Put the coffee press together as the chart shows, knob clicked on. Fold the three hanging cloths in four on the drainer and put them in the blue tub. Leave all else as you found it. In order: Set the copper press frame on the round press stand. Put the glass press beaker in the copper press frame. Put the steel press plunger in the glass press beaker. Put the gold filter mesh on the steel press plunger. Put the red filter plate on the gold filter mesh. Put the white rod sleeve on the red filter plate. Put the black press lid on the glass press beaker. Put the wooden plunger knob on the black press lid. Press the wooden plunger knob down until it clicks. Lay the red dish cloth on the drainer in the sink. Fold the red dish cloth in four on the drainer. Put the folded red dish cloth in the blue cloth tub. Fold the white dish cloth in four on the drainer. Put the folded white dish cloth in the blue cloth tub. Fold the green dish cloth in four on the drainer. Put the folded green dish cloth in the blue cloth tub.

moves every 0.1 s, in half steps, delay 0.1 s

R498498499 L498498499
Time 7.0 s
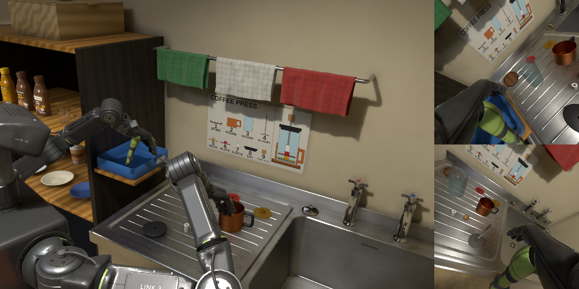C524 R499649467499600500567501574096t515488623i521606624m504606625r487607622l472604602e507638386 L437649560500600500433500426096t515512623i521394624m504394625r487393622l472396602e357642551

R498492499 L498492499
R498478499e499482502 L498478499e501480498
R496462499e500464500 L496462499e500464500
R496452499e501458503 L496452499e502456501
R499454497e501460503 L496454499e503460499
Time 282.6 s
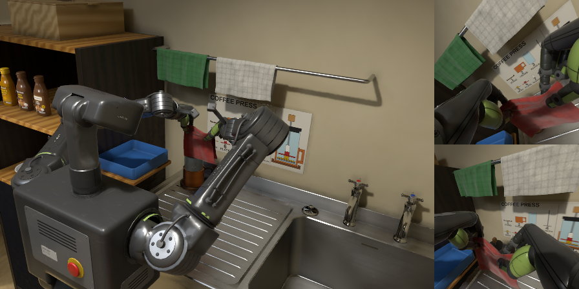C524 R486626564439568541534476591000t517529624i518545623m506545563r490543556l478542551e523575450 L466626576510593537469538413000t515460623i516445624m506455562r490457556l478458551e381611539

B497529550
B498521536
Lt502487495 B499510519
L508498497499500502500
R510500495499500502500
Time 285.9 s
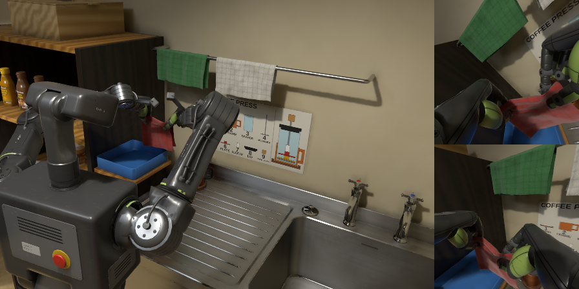C524 R456625583434568534524476594000t517529624i518545623m506545563r490543556l478542551e498576475 L435625593505593537479537410000t515460623i516445624m506455562r490457556l478458551e355613536

R469500546e453528544 L468500548
R469504546e457536543 L469504546
R470514544e464544544 L468512543
R471522540e469550541 L471520540
R481532527e487550534 L480532529
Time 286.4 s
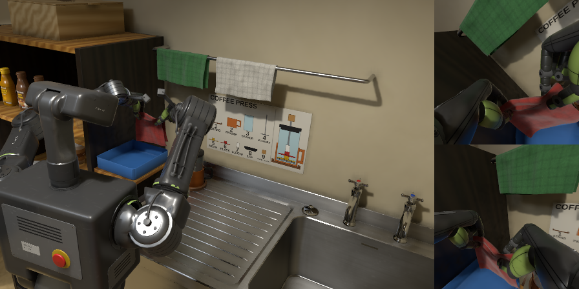C524 R447628596434568533523476594000t517529624i518545623m506545563r490543556l478542551e487585486 L425627607505593537479537410000t515460623i516445624m506455562r490457556l478458551e351615535

R492540514e503546525 L490540513503500499500
R501536503e512536518 L497536501504500500500
R503526497e513526511 L501526496
R502514494e506516507 L501512496
Re499510504
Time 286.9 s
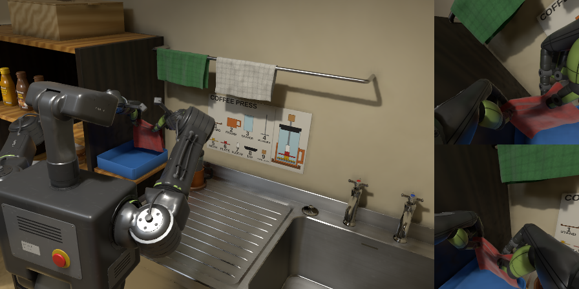C524 R445637600434567534524476594000t517529624i518545623m506545563r490543556l478542551e490592489 L423637610505592539479539410000t515460623i516445624m506455562r490457556l478458551e349620535

hold
hold
hold
hold
R504498495
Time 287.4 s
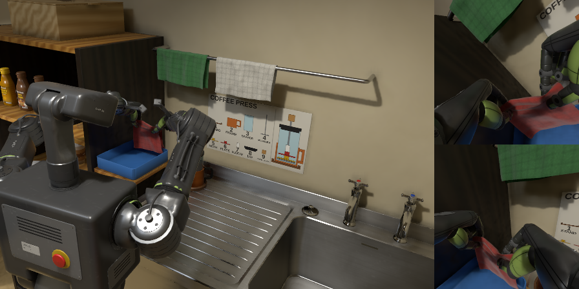C524 R444637600434567534524476594000t517529624i518545623m506545563r490543556l478542551e490592489 L423637610505592539479539410000t515460623i516445624m506455562r490457556l478458551e349620535

L503496497
R502498494
hold
hold
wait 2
R500506494 L500508494503500499500
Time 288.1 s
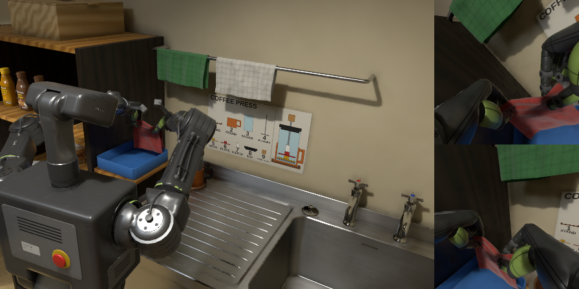C524 R444638600434567534524476594000t517529624i518545623m506545563r490543556l478542551e490592489 L423637610505592538479539410000t515460623i516445624m506455562r490457556l478458551e349620535

R499516491 L497516490
R494522487 L494522487503500499500
R492522482503502499500 L491524484504500500500
R490524475 L488524476504502500500
R487524472503502499500 L486524471
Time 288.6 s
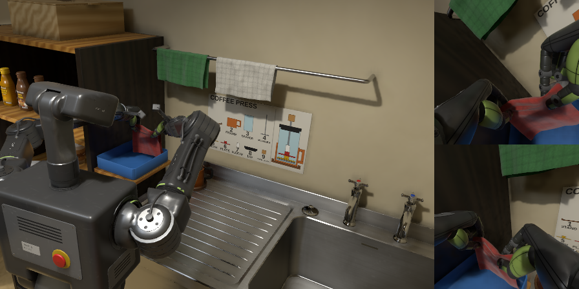C524 R443643597435567535524475594000t517529624i518545623m506545563r490543556l478542551e495595489 L421643608506591541479542412000t515460623i516445624m506455562r490457556l478458551e344624534

R484524468e514512501 L484524470503502499500e470510488
R484526468502502501500e536534501 L484524470504502500500
R483524466502502501500e546548503 L483524467504504500500
R486526464503504499500e545552500 L485524466503504499500
R484522464e534548500 L483522466503504499500
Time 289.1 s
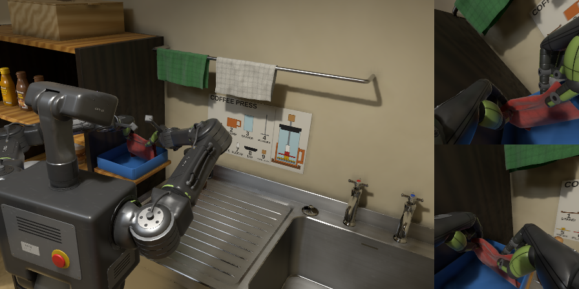C524 R438650589436567538527473593000t517529624i518545623m506545563r490543556l478542551e505603488 L417650600508589544477545414000t515460623i516445624m506455562r490457556l478458551e335628530

R482516463503502499500e528544500 L481518467504504500500
R480514462504504500500e523544501 L481516467504504500500
R481514465504504500500e519546501 L481514465503504499500
R484512468e515540499 L484512468503504499500
R486510469502502501500e508532501 L487510472503502499500
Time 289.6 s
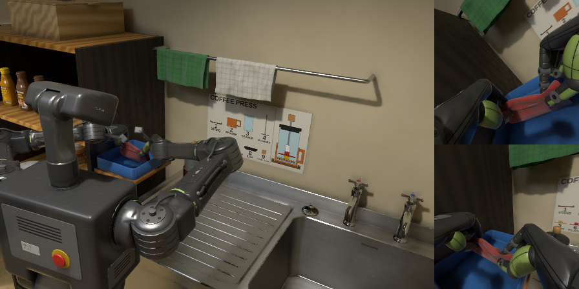C524 R433655581438567542529470591000t517529624i518545623m506545563r490543556l478542551e511615488 L411655591511588547474548416000t515460623i516445624m506455562r490457556l478458551e326630525

R489508474502504501500 L488508476503502499500
R491506479 L491506479
R494502487 L496502488502502501500
hold
hold
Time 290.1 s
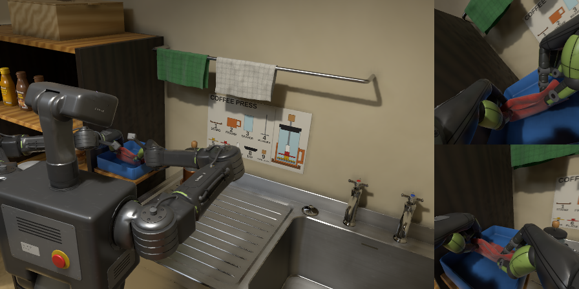C524 R430657576439566544531469590000t517529624i518545623m506545563r490543556l478542551e512618488 L409657587512586549473550418000t515460623i516445624m506455562r490457556l478458551e323631523

L501496496
R501498496501500498500 L500498496498500499500
R497502492499506497500 L498502495495502502500
R491506490493510495500 L496508494490504505500
R491506490490508492500 L496510494488502504500
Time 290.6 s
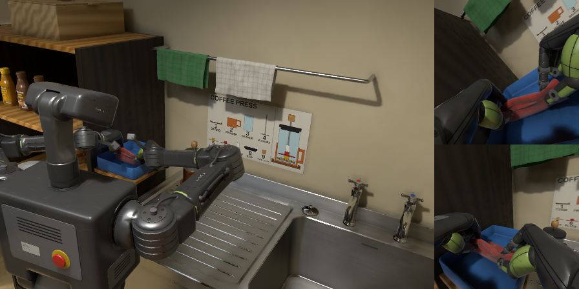C524 R430658576441567545534470589000t517529624i518545623m506545563r490543556l478542551e510617489 L409658586512588546471547417000t515460623i516445624m506455562r490457556l478458551e322631523

R497504492490504492500 L498508493488500504500
R500502496493502495500
hold
R501498496498500499500
hold
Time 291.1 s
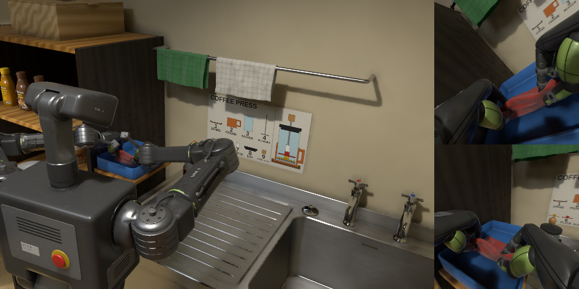C524 R429660575446573542535474590000t517529624i518545623m506545563r490543556l478542551e508613490 L408660586510591540470541414000t515460623i516445624m506455562r490457556l478458551e323630523

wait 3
L501498498
hold
R501496498 L499498497
hold
hold
